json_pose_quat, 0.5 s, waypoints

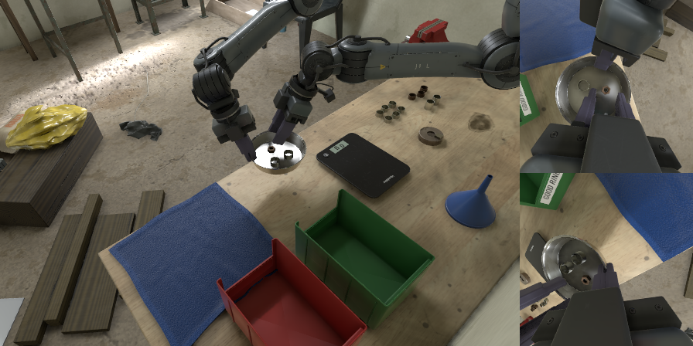R 443 -66 1018, -20 32 -93, 81 -48 -34, 3. L 369 -47 1056, 39 -21 -90, -47 -88 0, 37. Camera 818 475 1636, -41 -55 -72, -77 63 -5
{"right": {"position": [0.443, -0.066, 1.018], "rotation": [0.190, -0.860, -0.473, 0.011], "gripper": 0.003}, "left": {"position": [0.369, -0.047, 1.056], "rotation": [0.056, 0.945, -0.236, 0.219], "gripper": 0.037}}

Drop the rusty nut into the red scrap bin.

{"right": {"position": [0.443, -0.065, 1.018], "rotation": [0.195, -0.860, -0.472, 0.015], "gripper": 0.000}, "left": {"position": [0.385, -0.055, 1.017], "rotation": [0.054, 0.948, -0.236, 0.208]}}
